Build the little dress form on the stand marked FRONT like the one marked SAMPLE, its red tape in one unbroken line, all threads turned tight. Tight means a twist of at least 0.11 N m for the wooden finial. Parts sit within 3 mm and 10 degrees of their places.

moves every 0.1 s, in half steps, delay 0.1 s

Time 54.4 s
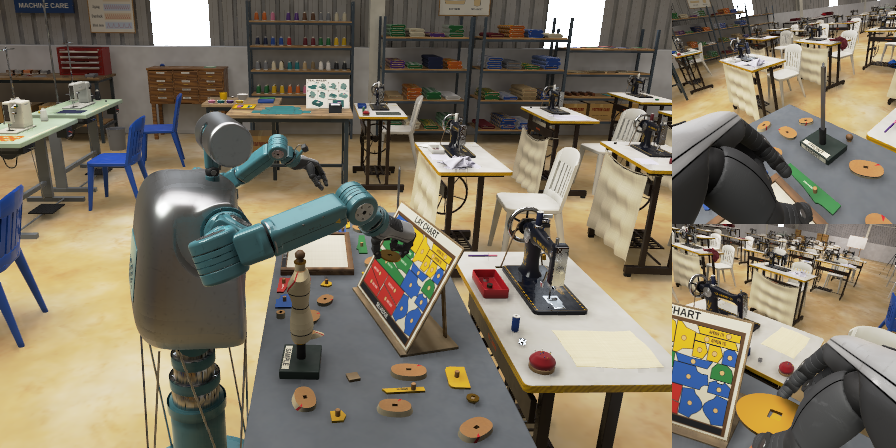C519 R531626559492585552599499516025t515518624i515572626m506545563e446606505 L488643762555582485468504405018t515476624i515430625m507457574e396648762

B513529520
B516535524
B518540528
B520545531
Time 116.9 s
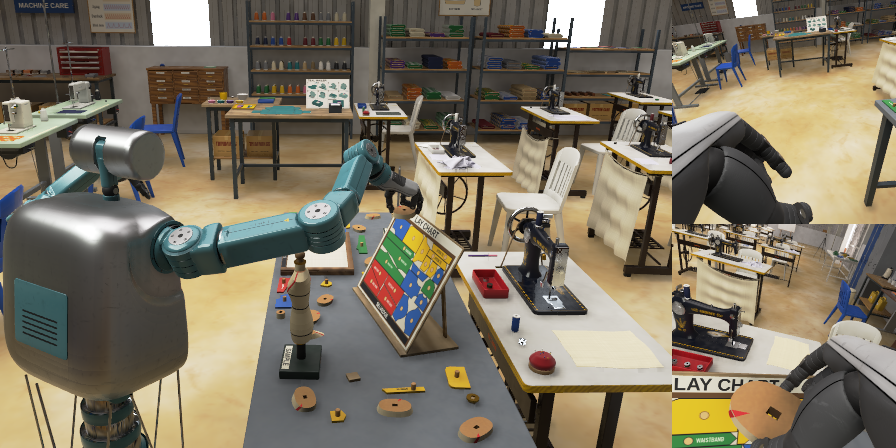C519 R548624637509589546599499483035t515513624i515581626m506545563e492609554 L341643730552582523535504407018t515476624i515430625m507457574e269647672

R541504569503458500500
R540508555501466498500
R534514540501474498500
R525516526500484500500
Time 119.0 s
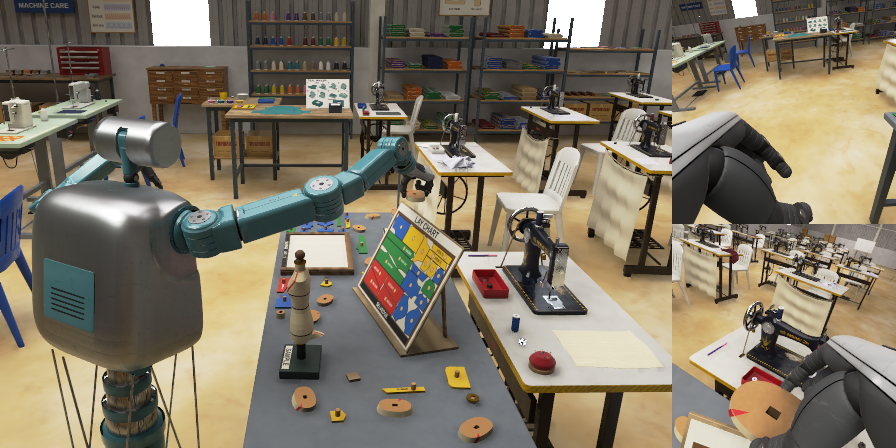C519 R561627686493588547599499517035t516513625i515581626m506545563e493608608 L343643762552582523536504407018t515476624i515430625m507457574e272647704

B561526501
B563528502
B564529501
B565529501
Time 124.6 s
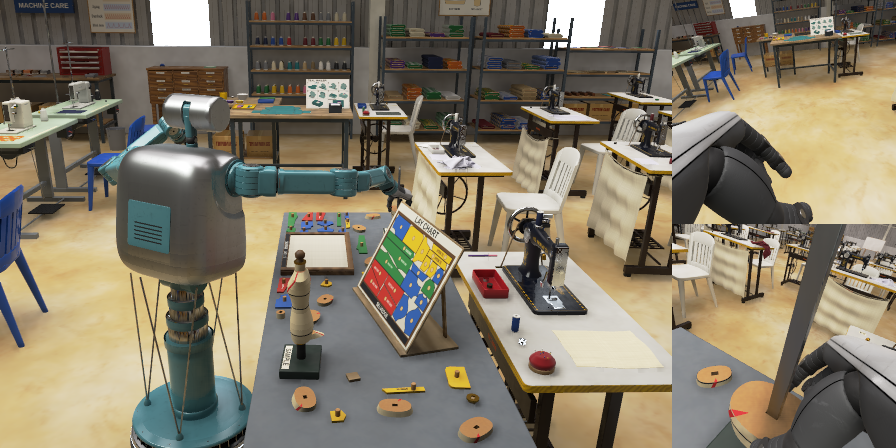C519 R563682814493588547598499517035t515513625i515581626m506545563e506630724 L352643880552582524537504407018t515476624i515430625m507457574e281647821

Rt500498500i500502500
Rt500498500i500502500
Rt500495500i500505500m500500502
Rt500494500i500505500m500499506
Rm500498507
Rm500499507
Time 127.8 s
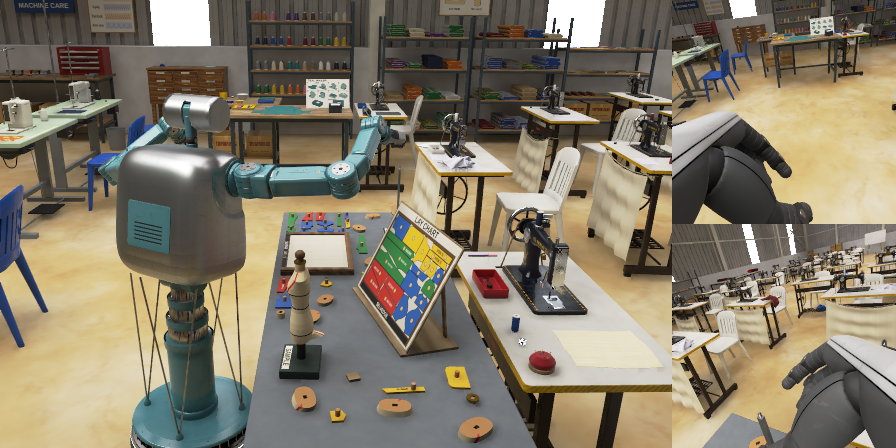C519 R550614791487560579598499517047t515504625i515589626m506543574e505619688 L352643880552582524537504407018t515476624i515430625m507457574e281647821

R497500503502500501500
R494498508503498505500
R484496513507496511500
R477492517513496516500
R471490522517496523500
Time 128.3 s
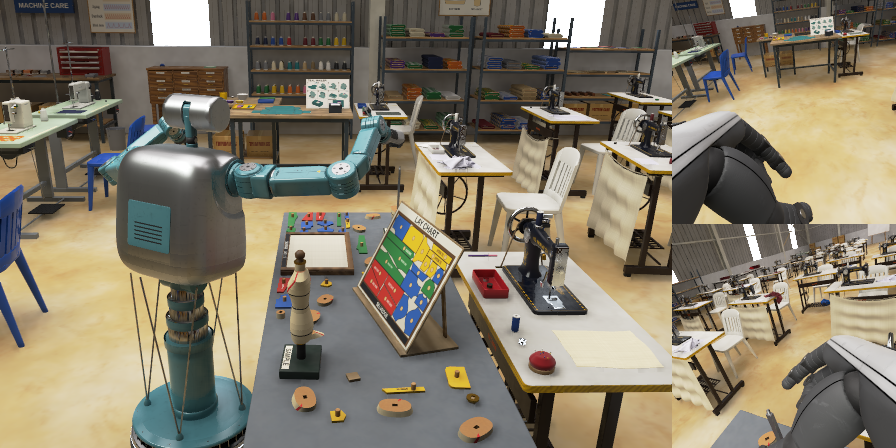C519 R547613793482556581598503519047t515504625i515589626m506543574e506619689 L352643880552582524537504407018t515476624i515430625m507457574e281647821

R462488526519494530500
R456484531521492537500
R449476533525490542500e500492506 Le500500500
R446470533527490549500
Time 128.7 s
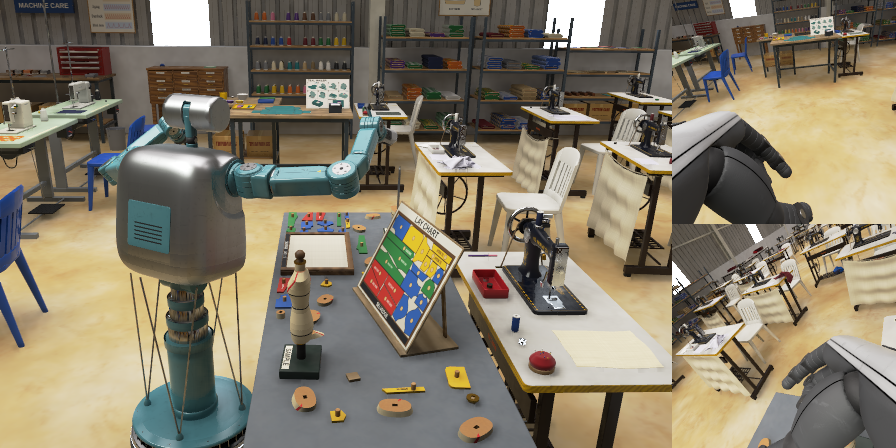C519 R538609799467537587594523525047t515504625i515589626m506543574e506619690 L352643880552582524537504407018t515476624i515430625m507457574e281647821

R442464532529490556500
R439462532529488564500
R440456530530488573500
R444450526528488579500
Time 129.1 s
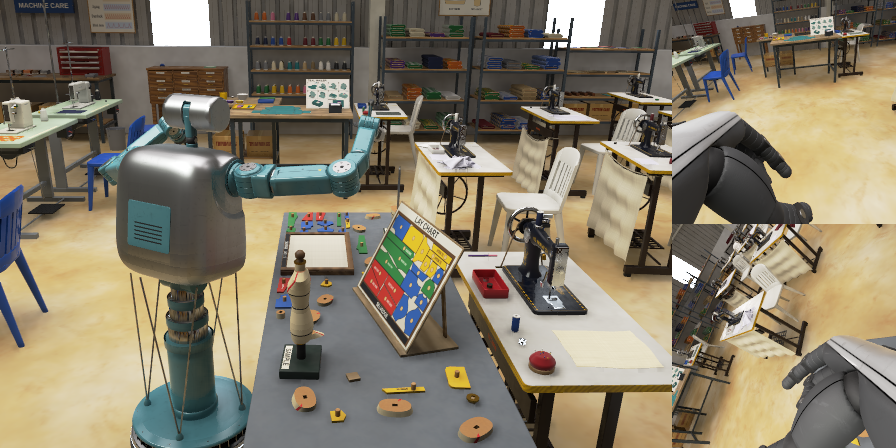C519 R525600806452501588575553540047t515504625i515589626m506543574e506618691 L352643880552582524537504407018t515476624i515430625m507457574e281647821

R448446524525488584500e502496510
R453444521524488592500e502494510
R462444517522486598500e504496511
R473448514517486604500e504500511
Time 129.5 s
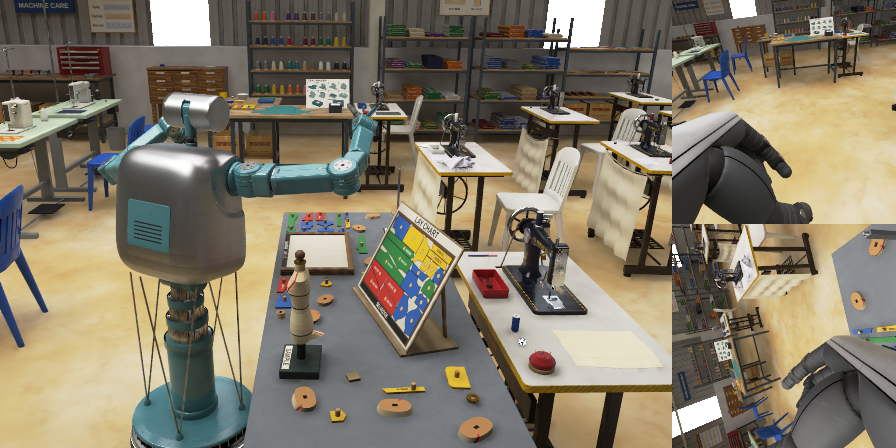C519 R515586810460454580527577558047t515504625i515589626m506543574e507618694 L352643880552582524537504407018t515476624i515430625m507457574e281646820

R483450514513484608500e503500515
R490456515509482613500e503500515
R497468516507480616500e503500515
R504480517501480619500
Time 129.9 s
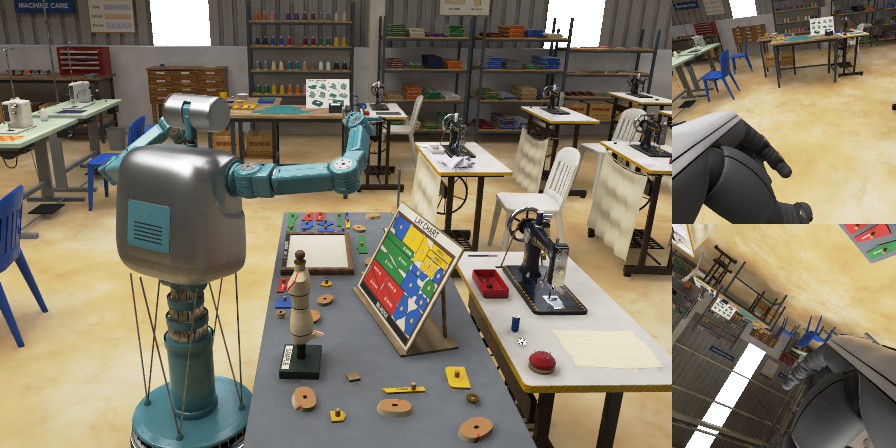C519 R513575813501430572458565563047t515504625i515589626m506543574e507617697 L352643880552582524537504407018t515476624i515430625m507457574e281647821

R509492521497478621500
R509502523494478621500
R506516526490478623500
R502528528487476623500
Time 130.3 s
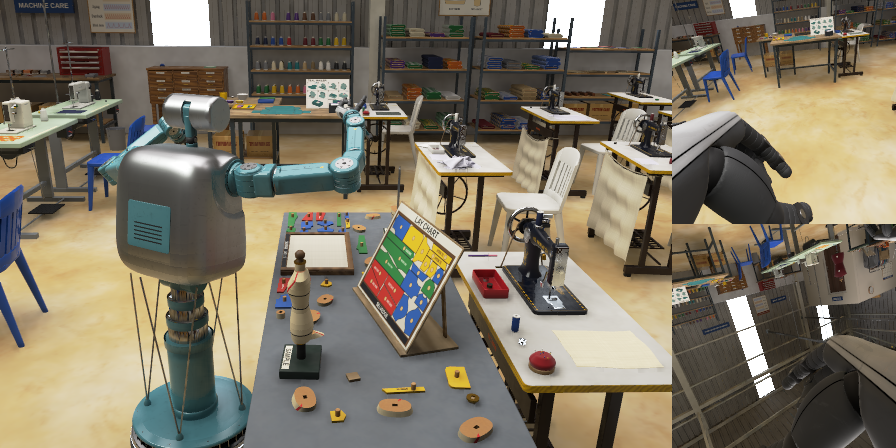C519 R517575817540448576417514554047t515504625i515589626m506543574e508618701 L352643880552582524537504407018t515476624i515430625m507457574e281647821

R497538529486476622500
R489546528481476621500
R480552527478476618500
R471554525477478614500e500500516
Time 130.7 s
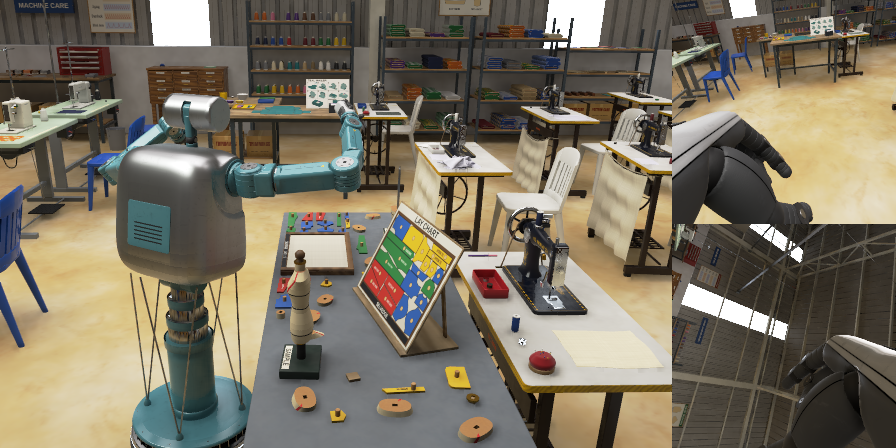C519 R516586825547509588434438542047t515504625i515589626m506543574e508618704 L352643880552582524537504407018t515476624i515430625m507457574e281647821

R462558523474478611500
R453558521472480607500
R449550514471482602500
R443550509468482596500
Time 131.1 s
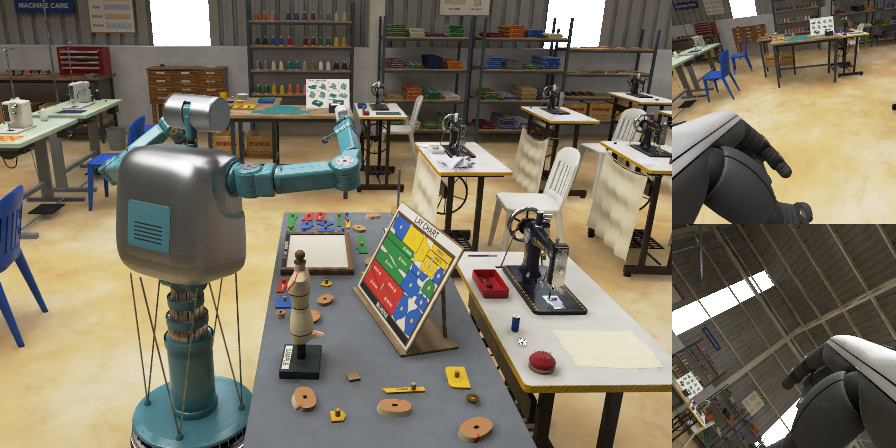C519 R506600829508550586491414551047t515504625i515589626m506543574e508618707 L352643880552582524537504407018t515476624i515430625m507457574e281647821

R440542506468484591500
R438538502468486583500
R440532499469486576500
R444526495469486571500
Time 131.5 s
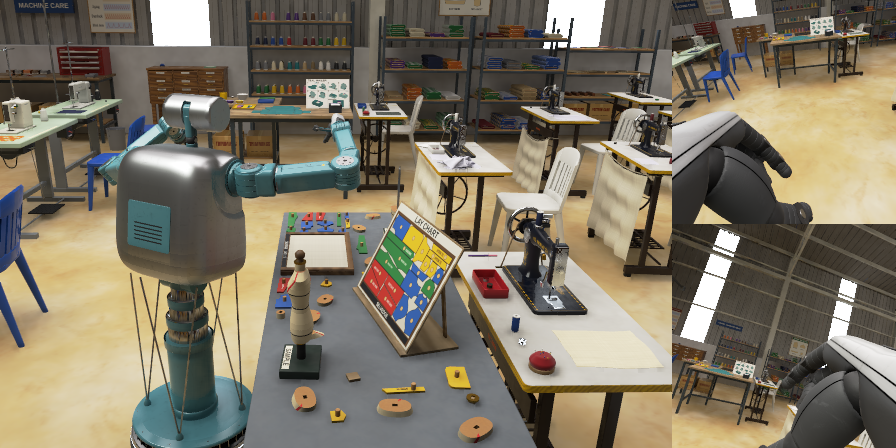C519 R491609830462559571534437570047t515504625i515589626m506543574e508618710 L352643880552582524537504407018t515476624i515430625m507457574e281647821

R447522492471488565500
R450518491473490556500e499496507
R455512491475490547500
R462508492476492540500
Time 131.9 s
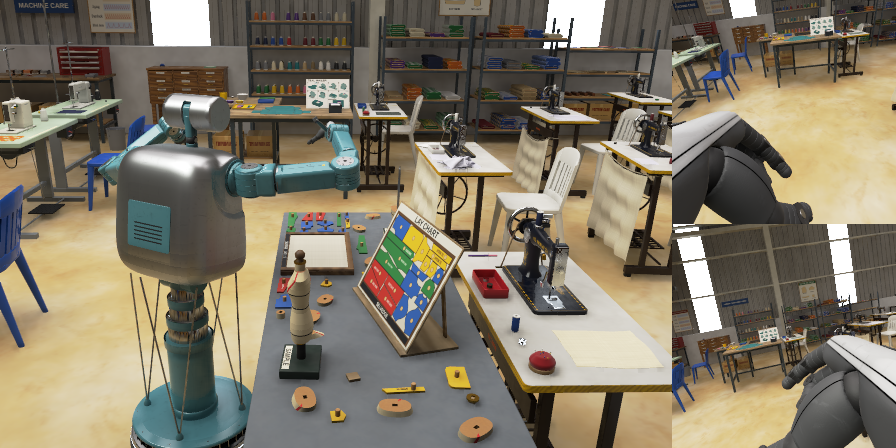C519 R479613828432547556549473583047t515504625i515589626m506543574e508619712 L352643880552582524537504407018t515476624i515430625m507457574e281647821

R470508493479492534500
R474504494485494527500
R481502494489496519500
R488502495492498512500
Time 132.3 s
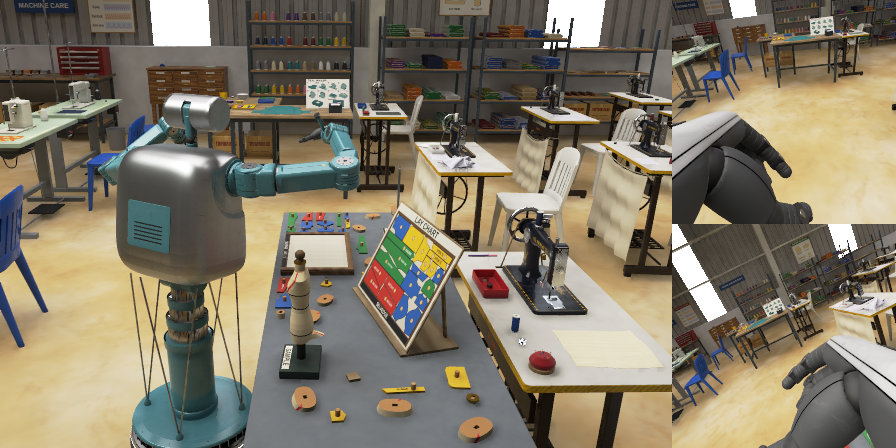C519 R472614826419536546548496588047t515504625i515589626m506543574e508619713 L352643880552582524537504407018t515476624i515430625m507457574e281647821

hold
R500500500499498502500
hold
R500500500500500500500
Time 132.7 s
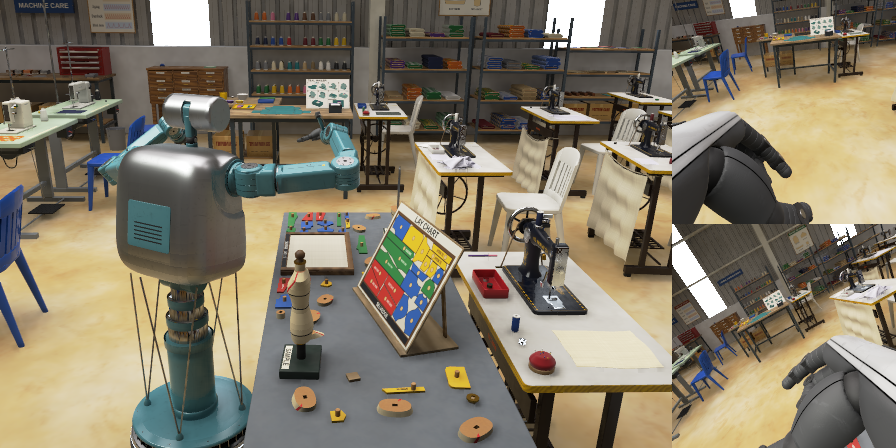C519 R471614825417534544547500588047t515504625i515589626m506543574e508620713 L352643880552582524537504407018t515476624i515430625m507457574e281647821

hold
R500496500500500497500t500494500i500507500 L498496496
R502488501497502495500t500488500i500513500 L498492490
R502476501493504486500t500486499i500512499 L494482479
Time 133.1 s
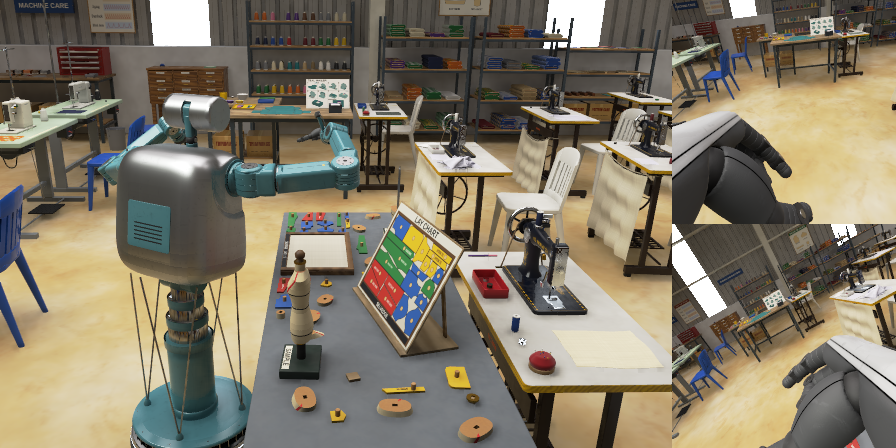C519 R471613825418535544547500588052t515501625i515593626m506543574e508619713 L352643880552582524537504407018t515476624i515430625m507457574e281647821

R500466503488504474500i500509498 L490472463500502500500
R502456504481504463500t500496499i500504499e485438530 L493464444499508502500e490488497
R503450505477506456500 L499460431499516504500e485476496
R502444507474506454500 L508464428500516503500e483466496
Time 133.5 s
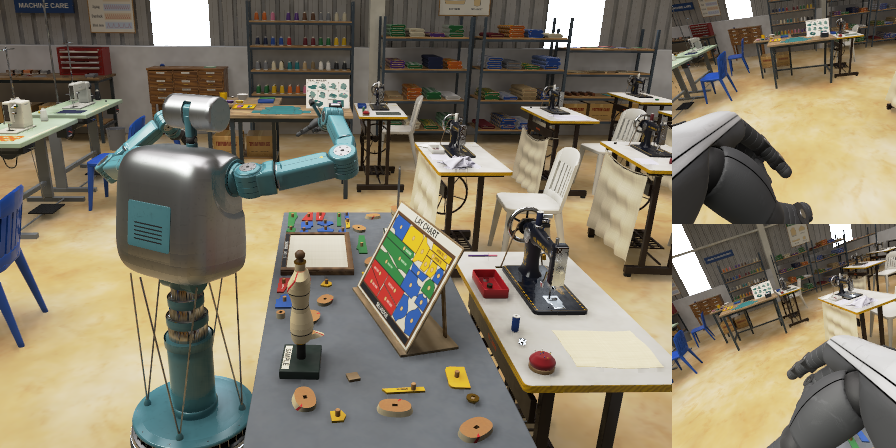C519 R472606826428556542550499587070t515489624i515605624m506543574e506611717 L350637870552583521533504406018t515476624i515430625m507457574e279645820

R501440508472504453500 L513474432500508500500e481460494
R501438511475504455500 L514488446498500499500e488464498
R502438513480502462500 L511494465500498497500e491474498
R501446511484500473500 L506498481e494488498
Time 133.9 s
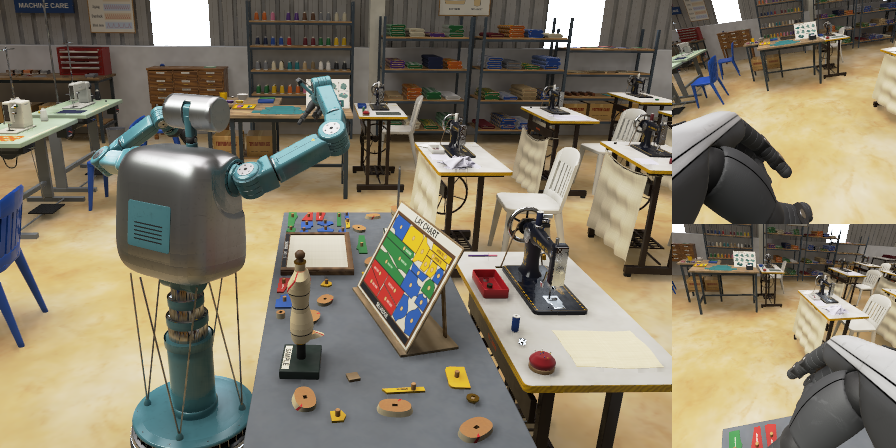C519 R473595827452582530552499585070t515489623i515605624m506543574e498594728 L353632858553583520529504404018t515476624i515430625m507457574e276637819

R499462507490500487500 Le498496499
R499478504497500495500 L501498498
hold
hold
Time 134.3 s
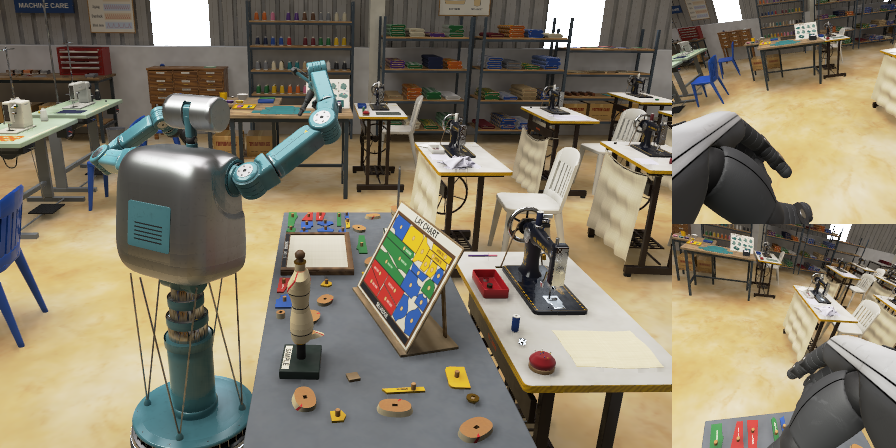C519 R474588829460588525552500585070t515489623i515605624m506543574e491586735 L353631856553582520529504404018t515476624i515430625m507457574e275636819

hold
hold
B498498499
B494494498
B489489496
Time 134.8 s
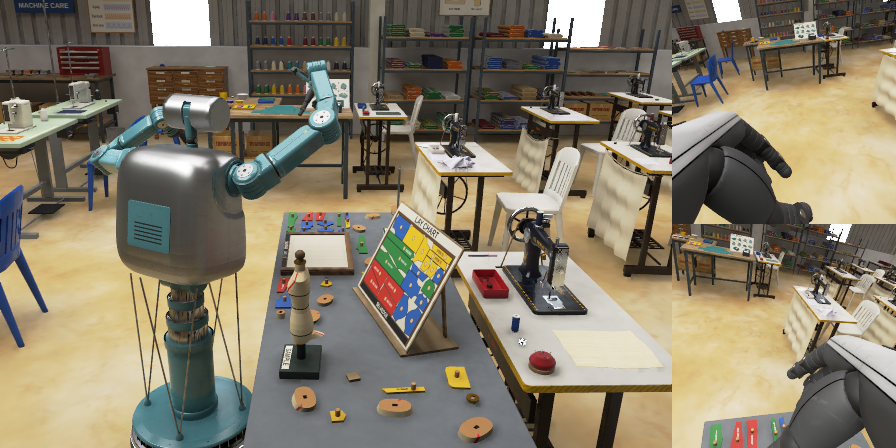C519 R474588828460588525552499585070t515489623i515605624m506543574e491586735 L354632856553582519529504404018t515476624i515430625m507457574e276636819

B485484494
B482480493
B478476492
B474473490
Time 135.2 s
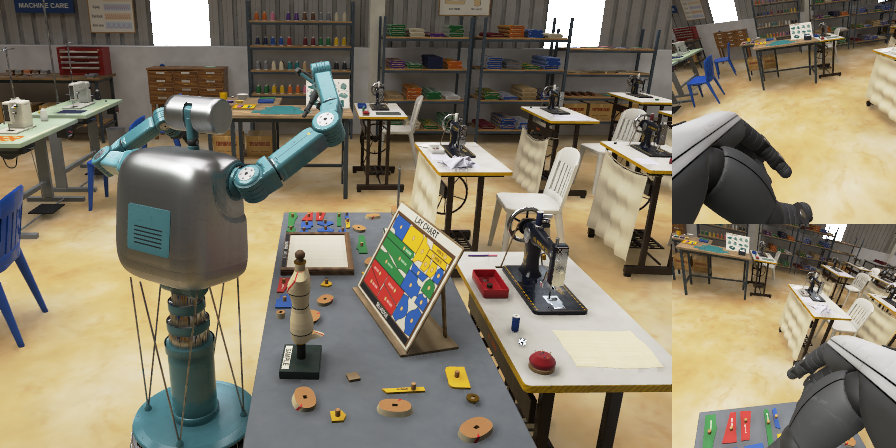C519 R479588816461588526554499584070t515489623i515605624m506543574e494586724 L359632846554582518527504404018t515476624i515430625m507457574e280636812

B470469488
B467466487
B464462486
B461459485
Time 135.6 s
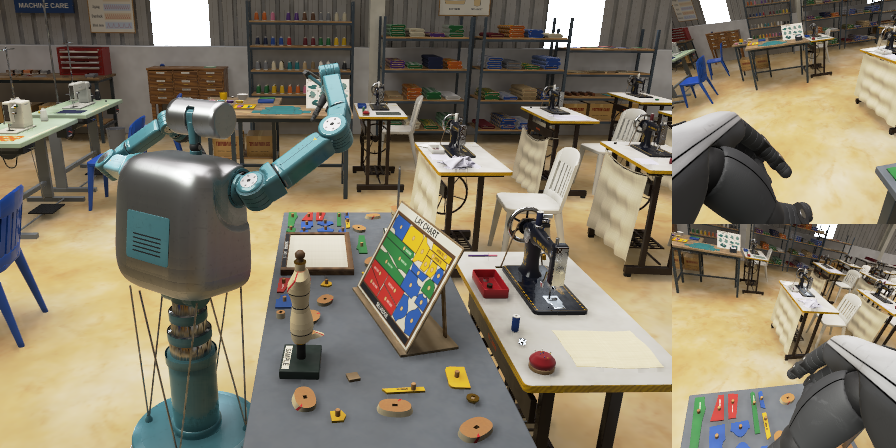C519 R489588794462588527557499582070t515489623i515605624m506543574e500586703 L370632828554582517524504403018t515476624i515430625m507457574e289636797

B459457484
B456455483
B454452482
B453450482
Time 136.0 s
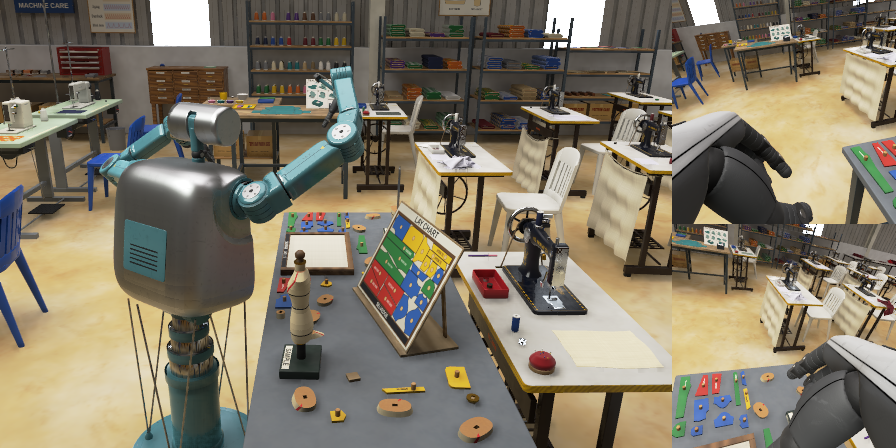C519 R500588762463588529561499579070t515489623i515605624m506543574e507586671 L384632802555582514519504402018t515476624i515430625m507457574e301636776

B451449481
B450449481
B449448481
B449447480
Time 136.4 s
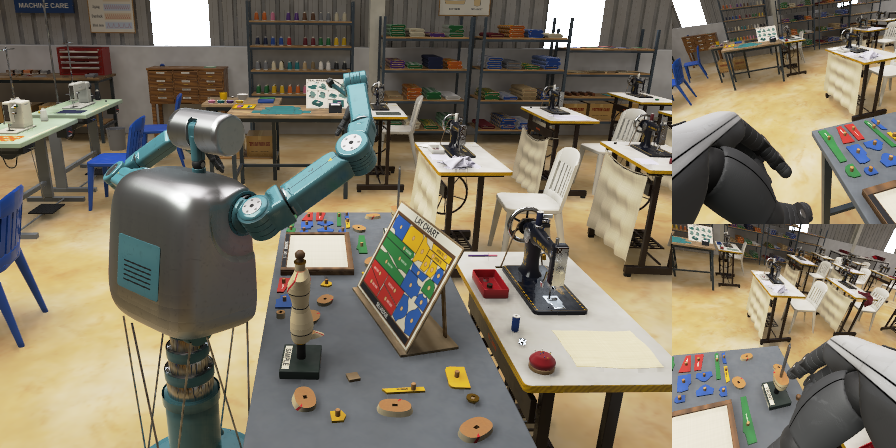C519 R512588725465588531565499576070t515489623i515605624m506543574e513586634 L398632771556582511513504401018t515476624i515430625m507457574e313636751

B449447480
B450448481
B451449481
B452450481
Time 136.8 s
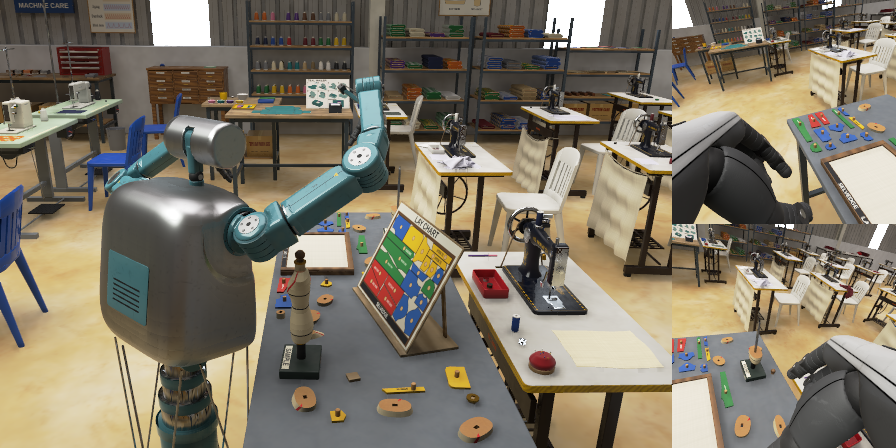C519 R522588685467588533570499572070t515489623i515605624m506543574e517586595 L410631739556582507507504400018t515476624i515430625m507457574e325636723

B453451482
B455453483
B457456484
B460459484
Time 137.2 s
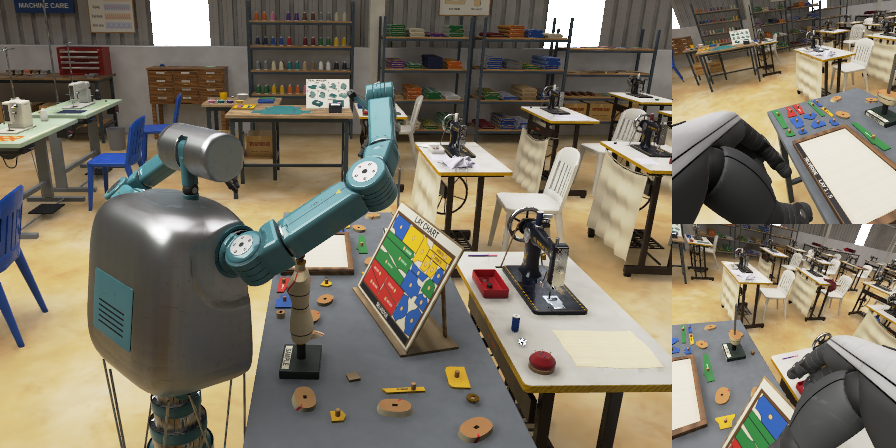C519 R528588649468588535574499568070t515489623i515605624m506543574e519586559 L420631708557582504502504400018t515476624i515430625m507457574e334636698

B463461485
B466464487
B469467488
B472471489
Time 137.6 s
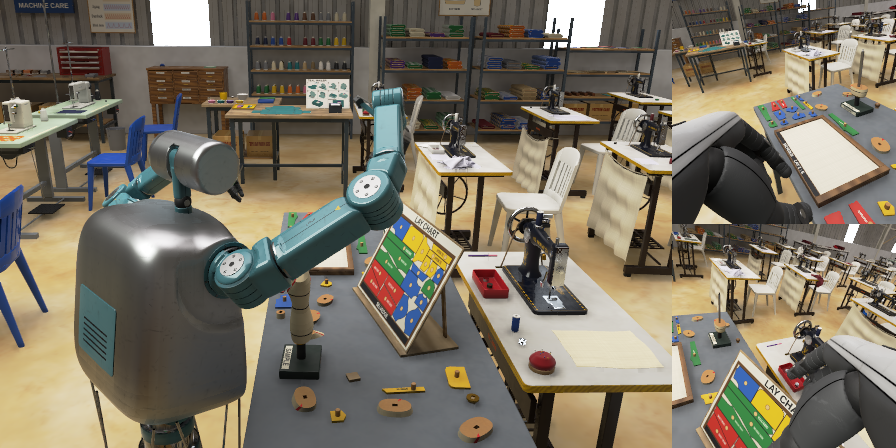C519 R532588620470588537576499565070t515489623i515605624m506543574e519586529 L427631684557582502498504400018t515476624i515430625m507457574e340636676

B476475491
B480479492
B484482493
B488487495
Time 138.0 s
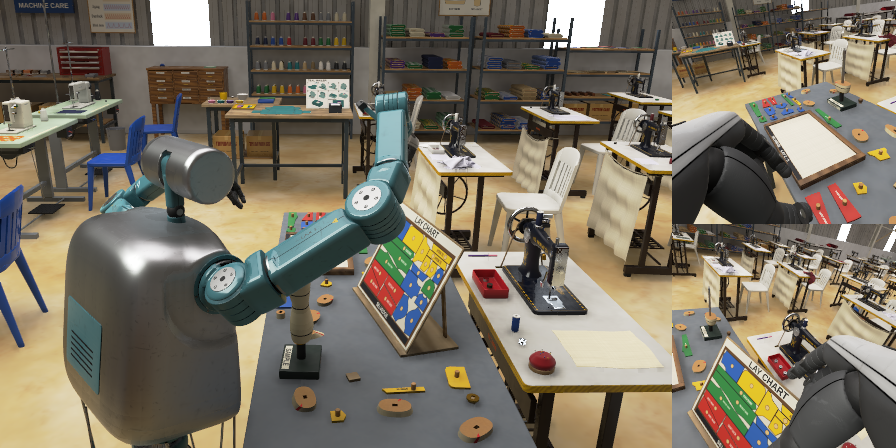C519 R534588602471588537578499562070t515489623i515605624m506543574e518586510 L430631669557582500495504400018t515476624i515430625m507457574e344636662

B492492497
B496496499
hold
hold
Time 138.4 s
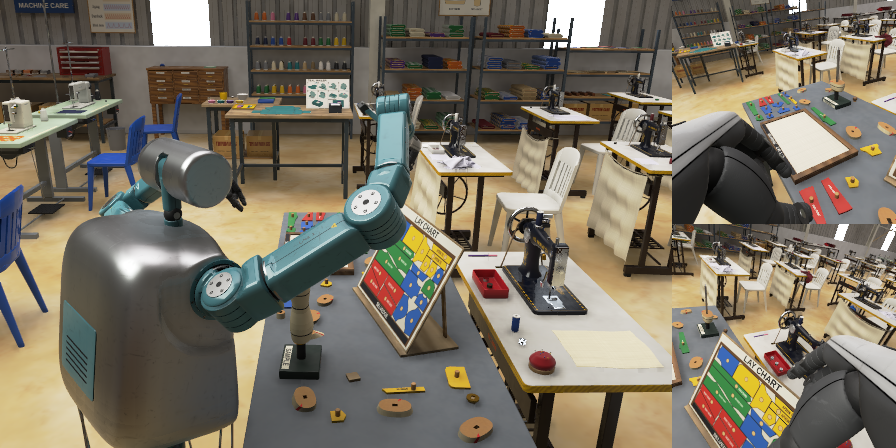C519 R534588597471588538579499562070t515489623i515605624m506543574e518586503 L431631665557582500494504400018t515476624i515430625m507457574e345636657

hold
hold
R505508494
R516520487
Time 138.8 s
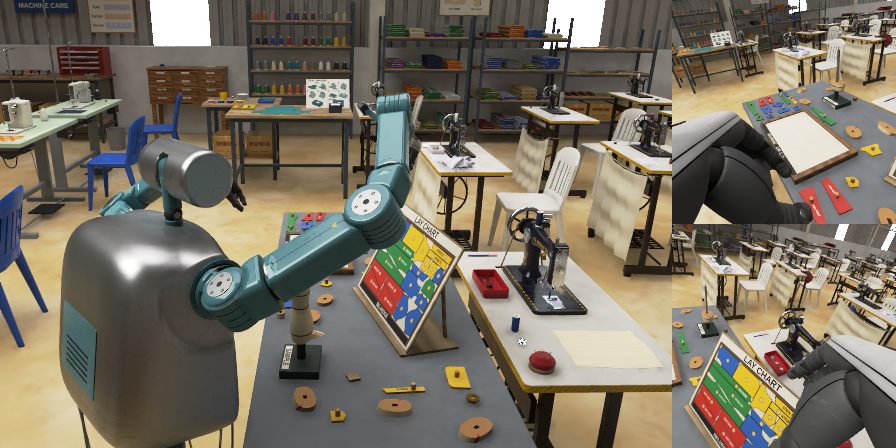C519 R534588597471588538579499562070t515489623i515605624m506543574e518586503 L431631665557582500494504400018t515476624i515430625m507457574e345636657

R529538475
R541554464
R549568455
R553574450
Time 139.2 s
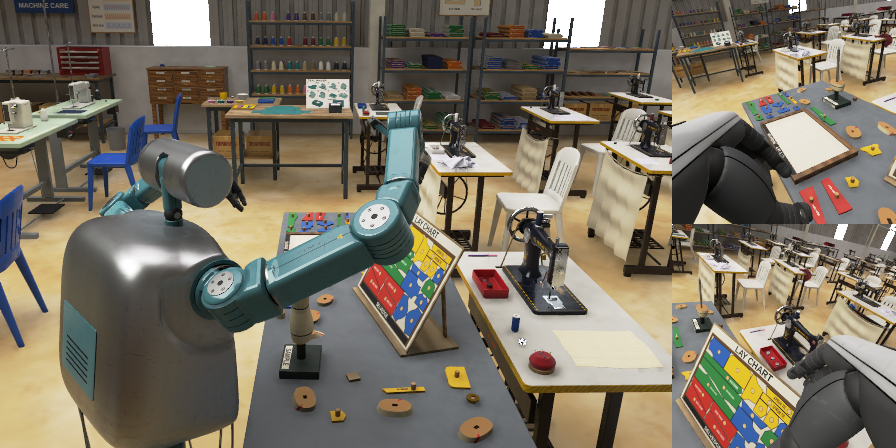C519 R541597591472588538579499562070t515489623i515605624m506543574e521591498 L431631665557582500494504400018t515476624i515430625m507457574e345636657

R552578447
R552578445e510546442
R551578443e504542443
R548578444e503544450
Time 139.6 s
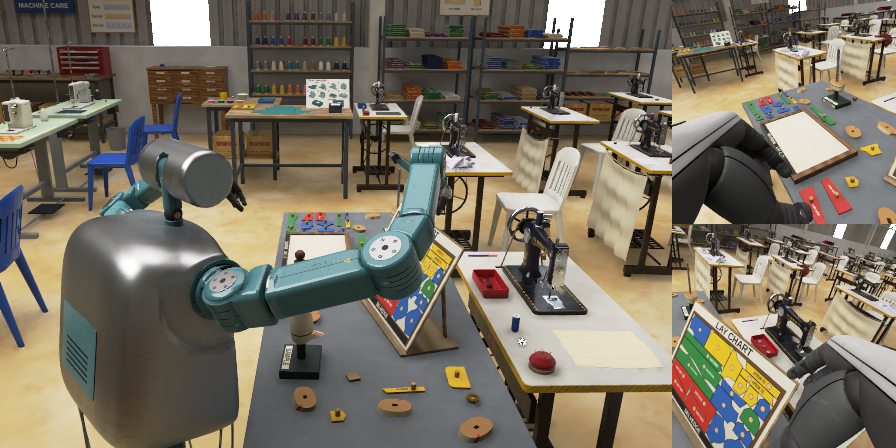C519 R552613580472588538579499562070t515489623i515605624m506543574e524602486 L431631665557582500494504400018t515476624i515430625m507457574e345636657

R547580445e499542452
R545580444
R542580441
R541580440
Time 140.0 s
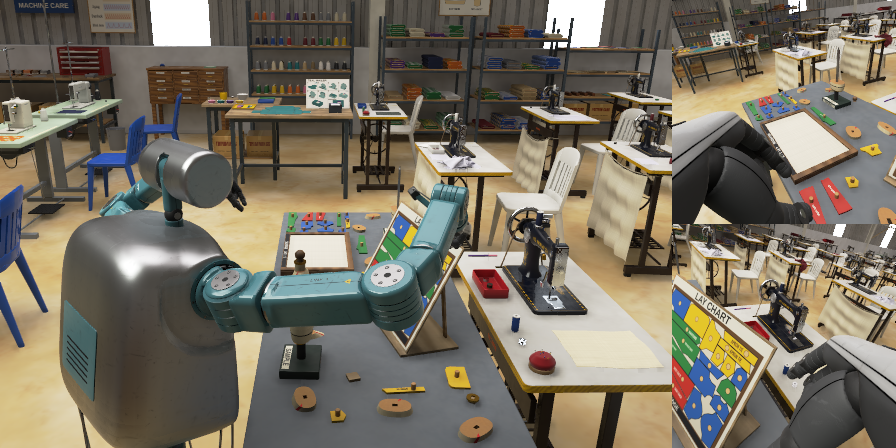C519 R562630568471588538579499562070t515489623i515605624m506543574e524611475 L431631665557582500494504400018t515476624i515430625m507457574e345636657

R539580439
R536580439
R533580436
R532580435
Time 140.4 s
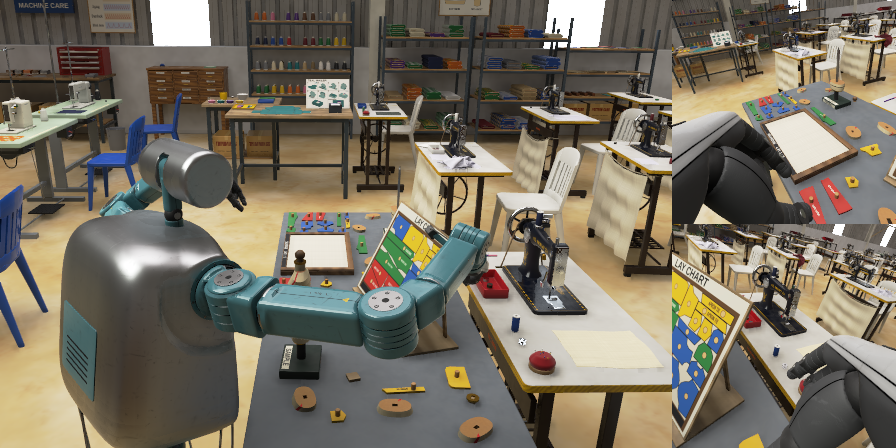C519 R570647555471588538579499562070t515489623i515605624m506543574e522619466 L431631665557582500494504400018t515476624i515430625m507457574e345636657

R529580435
R527580434
R524582434
R521582432
